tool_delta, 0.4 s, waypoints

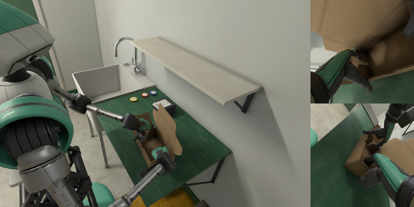R 60 767 536, 24 95 18, -41 -6 91, 23, tips 15 28 124, 23 65 125, 6 65 125, -10 40 59, -21 39 57. L -36 750 707, -15 96 23, -80 1 -60, 96, tips 14 13 122, 24 -109 123, 6 -108 125, -10 -40 67, -21 -39 60. Base. Camera 807, 3 59 81, 100 -5 0

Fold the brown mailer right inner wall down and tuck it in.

R506498518501504500499t500500501i500500500m500500499r499503519l501500501 L501499505499499500491t501492502i493500499m506509501r500500500l500500500 B500500500
